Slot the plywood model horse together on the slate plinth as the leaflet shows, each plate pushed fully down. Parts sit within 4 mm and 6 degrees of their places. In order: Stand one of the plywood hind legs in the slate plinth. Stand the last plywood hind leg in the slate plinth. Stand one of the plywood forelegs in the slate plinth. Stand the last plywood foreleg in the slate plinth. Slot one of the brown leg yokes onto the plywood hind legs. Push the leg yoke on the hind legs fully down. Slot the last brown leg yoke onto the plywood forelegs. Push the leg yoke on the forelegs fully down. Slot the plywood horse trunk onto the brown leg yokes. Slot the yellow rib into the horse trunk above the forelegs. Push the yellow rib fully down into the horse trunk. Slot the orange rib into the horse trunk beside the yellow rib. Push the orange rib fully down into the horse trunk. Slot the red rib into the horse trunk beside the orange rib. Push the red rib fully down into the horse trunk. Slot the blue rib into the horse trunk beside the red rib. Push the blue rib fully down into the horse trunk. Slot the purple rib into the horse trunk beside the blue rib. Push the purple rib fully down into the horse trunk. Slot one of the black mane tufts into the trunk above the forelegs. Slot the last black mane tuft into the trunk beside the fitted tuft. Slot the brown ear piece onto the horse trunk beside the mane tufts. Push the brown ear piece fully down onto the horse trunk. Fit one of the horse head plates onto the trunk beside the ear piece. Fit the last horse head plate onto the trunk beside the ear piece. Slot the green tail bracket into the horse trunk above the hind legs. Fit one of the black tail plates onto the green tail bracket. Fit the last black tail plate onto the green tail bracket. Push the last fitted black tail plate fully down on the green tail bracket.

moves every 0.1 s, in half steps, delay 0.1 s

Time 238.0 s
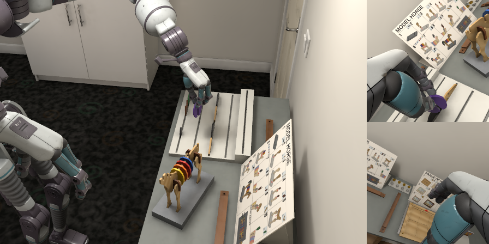C541 R432655387500600500595499469119t521486652i530630654m506630655e308654377 L512741562504600499426503567000t521452653i533432655m507432654e434661676

L493462428498550502500e536484457
L491464428500550502500e536492453
L491468428500548502500e538498449
L493464428498548500500e538502445
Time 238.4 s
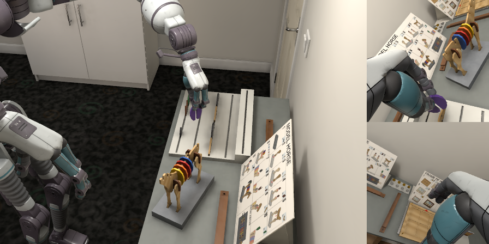C541 R432655387500600500595500469119t521486652i530630654m506630655e308654377 L510734548502600498453503588000t521452653i533432655m507432654e441658668

L493466428498550500500e538506439
L491468428500550502500e540508432
L491466424500550502500e541508422
L491468420500548500500e541508416
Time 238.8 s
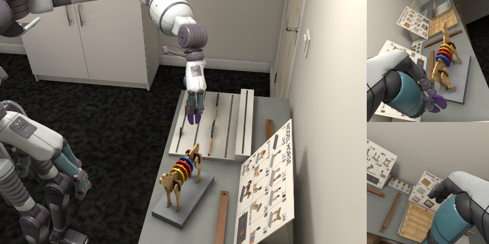C541 R432654387501600500595499469119t521486652i530630654m506630655e308654377 L508727533501600497486503599000t521452653i533432655m507432654e449658656

L491466416500548500500e541506408
L491466412500548500500e540504398
L488470404500550502500e540504384
L488474398502548500500t503471488i497516493m500514493e535502375
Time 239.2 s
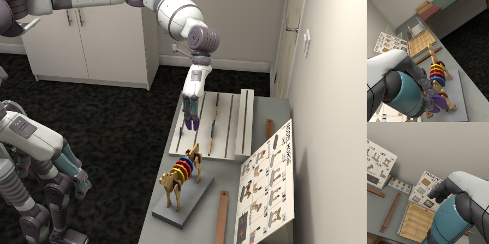C541 R432655387500600500595500469119t521486652i530630654m506630655e308654377 L506720516500600497521503598000t521452653i533432655m507432654e457660637

L488496394502538500500e527506375
L488520404502526500500e518514389
L492540440500514500500e509520430
L497544476
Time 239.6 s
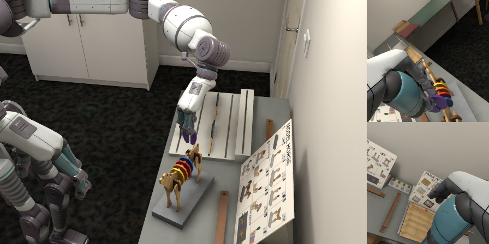C541 R432655387500600500595500469119t521486652i530630654m506630655e308654377 L504719496499600498547503588000t521452653i533432655m508432654e463661613

L502530500
hold
hold
hold
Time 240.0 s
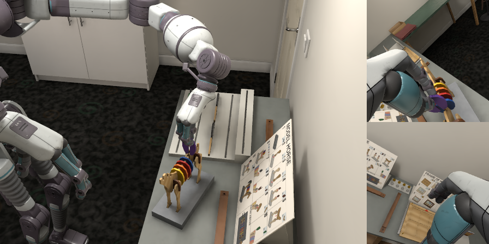C541 R432654388501600500595499469119t521486652i530630654m506630655e308654377 L504724493499600497549503587000t521452653i533432655m508432654e463664609

hold
hold
L500502502
L498504504498500502500
